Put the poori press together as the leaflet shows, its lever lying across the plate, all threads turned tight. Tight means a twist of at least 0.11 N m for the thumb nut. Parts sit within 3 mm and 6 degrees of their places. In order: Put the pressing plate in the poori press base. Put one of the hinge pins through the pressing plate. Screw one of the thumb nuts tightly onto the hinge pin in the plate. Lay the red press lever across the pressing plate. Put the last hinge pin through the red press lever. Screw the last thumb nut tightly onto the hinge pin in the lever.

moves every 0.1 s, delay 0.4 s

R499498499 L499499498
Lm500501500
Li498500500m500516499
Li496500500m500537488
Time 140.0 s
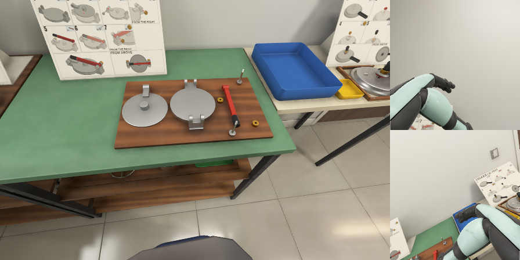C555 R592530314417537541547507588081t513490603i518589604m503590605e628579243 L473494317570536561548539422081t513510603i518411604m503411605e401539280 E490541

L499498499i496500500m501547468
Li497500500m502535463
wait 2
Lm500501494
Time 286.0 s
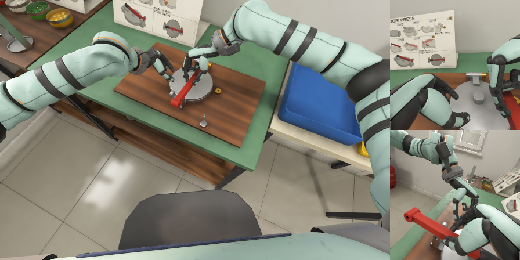C564 R499594340476587457411498546003t515528603i514551604m505538553e591560305 L483599349559581495505491401018t513482604i513439605m505463562e397569285 E495554

R500505506 L517508450503498491500
R500501501 L517523454503497490500
L518534460503497489500
L518539467504498490500
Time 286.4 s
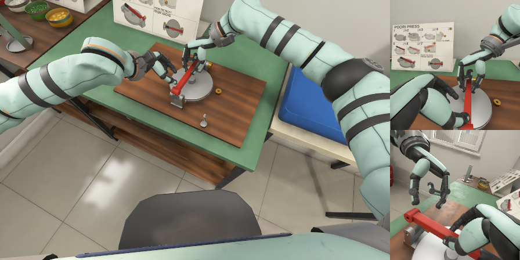C564 R498599353476588459411496545003t515528603i514551604m505538553e581563308 L487591336566575500507494400018t513482604i513439605m505463562e394568282 E495554

L517538477503499492500
L515532485502499495500
L509519492e507513488
hold
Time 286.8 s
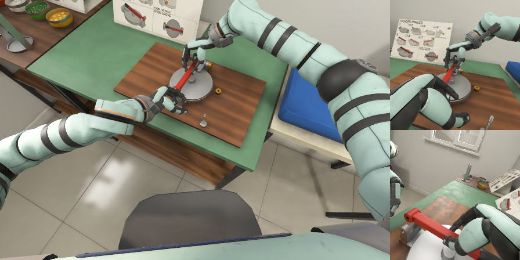C564 R498600354475588460411496545003t515528603i514551604m505538553e579564308 L495602318576564507511498401018t513482604i513439605m505463562e394586270 E495554

hold
hold
R500499499
R501501499500499501500
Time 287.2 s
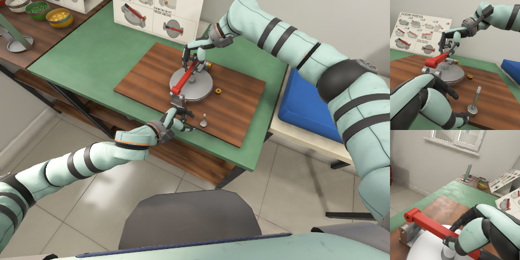C564 R498600355475588460411496545003t515528603i514551604m505538553e579564309 L500613313580559509512500401018t513482604i513439605m505463562e399600259 E495554

R501504499
R500505499t501521491
R500503498
hold
hold
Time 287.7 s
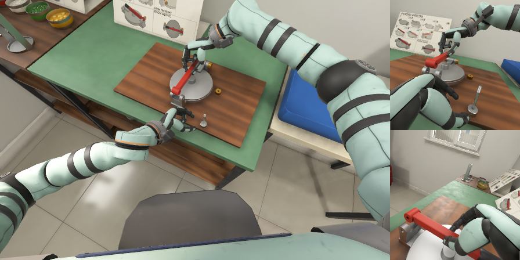C564 R498601355475588460411495545003t515528603i514551604m505538553e579564308 L500613313580559509512500401018t513482604i513439605m505463562e399600259 E495554

hold
R500502499501500499500
R500507499501501499500
R500507499500501499500
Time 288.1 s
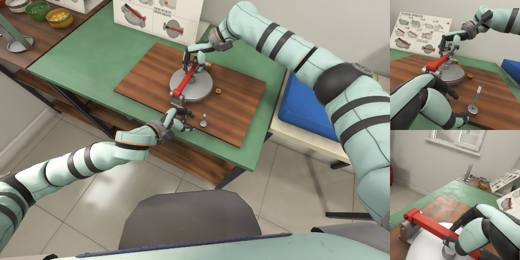C564 R498603355475588460410495544003t514528603i514551604m505538553e578566308 L500613313580559509512500401018t513482604i513439605m505463562e399600259 E495554

R500505499
hold
hold
hold
R501499499t501511497i501488496 L510506501500500499500
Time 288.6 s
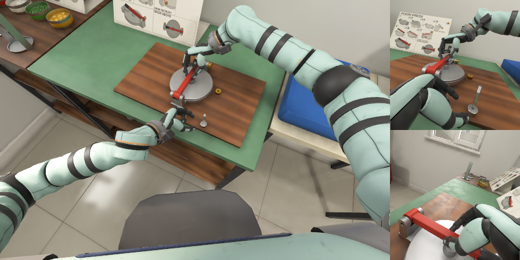C564 R498606355476588460411496545003t514528603i514551604m505538553e578567308 L500613313580559509512500401018t513482604i513439605m505463562e399600259 E495554

Rt501500500i500499500 L520512502t499498500i499502500
R500498499t500499500i500501500 L520512502t500496500i500503500
R502496499t500499500i501501500 L516509501t500498500i500501500
R508483502t500499500i501502500 L508504500t500496500i500504500
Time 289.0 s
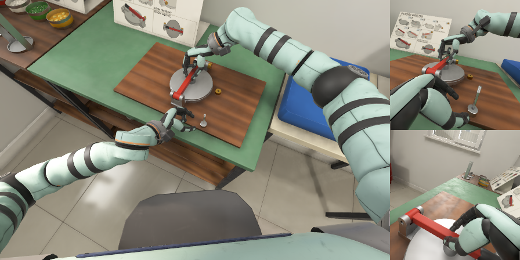C564 R498607355476589460411496545003t514528603i514551604m505538553e578567308 L500613313580559509512500401018t513482604i513439605m505463562e399600259 E495554

R515467504t500498500i500502500 L502500499t500496500i500504500
R521456502t499493500i499506500m500499504 Li500504500
R525451500m500500505 Lt500496500i500505500
R525454498t499494500i499505500m500500505 L500499499t500499500i500502500
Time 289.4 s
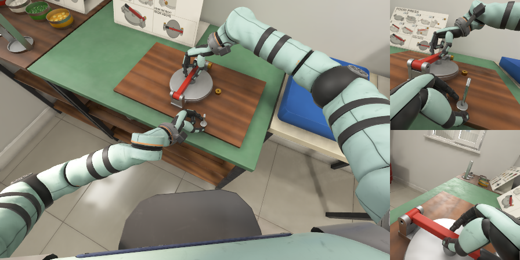C564 R498607355476589460411496545007t514526604i514553605m505538553e578567308 L508619315581558509512500401015t513479604i513441605m505463562e407605260 E495554

R522462497m500500505 L499496500501500501500t500493498i501508498m500500499
R513477498m500500504 L496482503501502505500t501487496i502513495m500500497e496487518
R504492499t500499501m500499504 L493466506501504511500t501485495i502515495e493475533
L490460508503506518500t502484495i502515495m500500497e495464543
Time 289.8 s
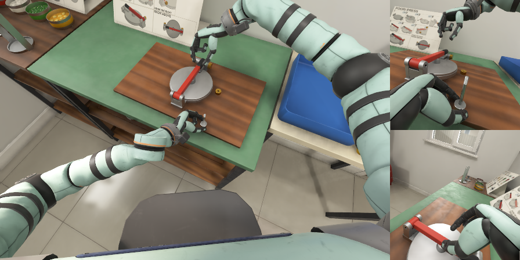C564 R507589356476589461411496545014t513521604i514558605m505537556e585558308 L508619315581558509512500401010t513476604i513444606m505463562e408605259 E495554

Rm500500501 L487459510504508524500m500500497e497454548
L484461512505509527500e498449545
L482463513507509528500m500500497e499447538
L479466516508508528500
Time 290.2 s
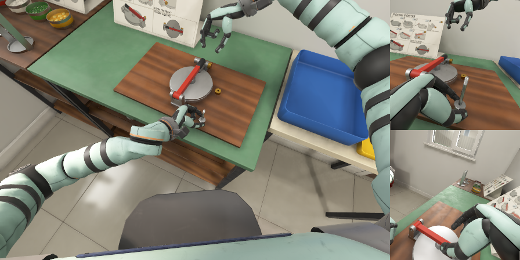C564 R513579356476589460411496545018t513518604i513560605m505537561e589553307 L506612316576565508509502400008t513475604i513446605m505463560e406600267 E495554

L476470518509507527500
L472477520510506527500m500500498
L470485522511505527500
L469495522512505526500
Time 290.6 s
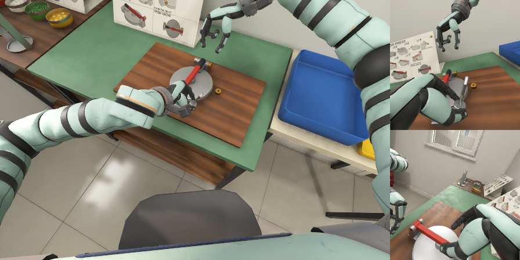C564 R513579356476588460411496545018t513518605i513560605m505537562e589553307 L499597321547588507494511401008t513475604i513446605m505463557e405579285 E495554

L469505522513504525500m500499498
L471516519514503524500
L475526517516503524500
L481532513516502522500
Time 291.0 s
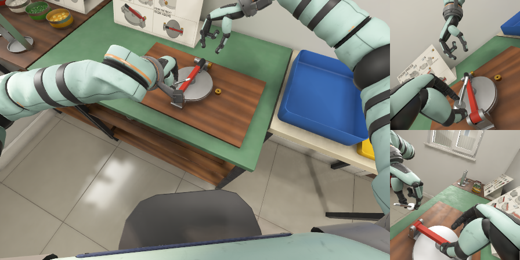C564 R513579356476589460411496545018t513518605i513560605m505537562e589553307 L486588331509598519478520405008t513475604i513446605m505463554e403562291 E495554

L487534508514501518500e504517497
L493529504509501511500
L497522501
L499511499
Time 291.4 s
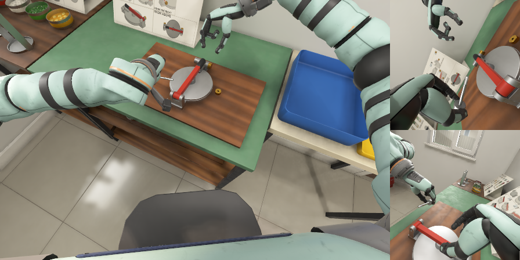C564 R513579356476589460411496545018t513518605i513560605m505537562e589553307 L472594342475588540464529412008t513475604i513446605m505462552e401563290 E495554

hold
hold
L500499499
hold
